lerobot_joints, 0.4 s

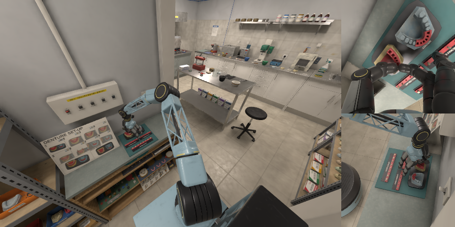R joints 24 65 44 83 129 -50 -6, 847 52 54, 5 4 -100, -76 -65 -6, 0, tips 0 -13 158, 30 95 176, 0 10 160, -30 95 176. Torso joints 632. Camera 10 155 914, 63 -44 -64, -57 -82 0
{"j1.pos": 23.5, "j2.pos": 64.5, "j3.pos": 44.3, "j4.pos": 82.9, "j5.pos": 129.2, "j6.pos": -50.5, "j7.pos": -5.6, "grip.pos": 0, "thumb_x.pos": 0.0, "thumb_y.pos": -13.2, "thumb_z.pos": 158.0, "index_x.pos": 30.3, "index_y.pos": 95.0, "index_z.pos": 176.5, "middle_x.pos": 0.0, "middle_y.pos": 9.9, "middle_z.pos": 159.9, "ring_x.pos": -30.3, "ring_y.pos": 94.9, "ring_z.pos": 176.5, "t1.pos": 632.5}

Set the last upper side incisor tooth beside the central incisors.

{"j1.pos": 22.1, "j2.pos": 61.2, "j3.pos": 42.7, "j4.pos": 86.1, "j5.pos": 131.6, "j6.pos": -49.7, "j7.pos": 2.5, "grip.pos": 4, "thumb_x.pos": 0.0, "thumb_y.pos": -16.2, "thumb_z.pos": 158.0, "index_x.pos": 30.3, "index_y.pos": 114.5, "index_z.pos": 165.3, "middle_x.pos": 0.0, "middle_y.pos": 12.9, "middle_z.pos": 159.9, "ring_x.pos": -30.3, "ring_y.pos": 114.4, "ring_z.pos": 165.3, "t1.pos": 632.6}
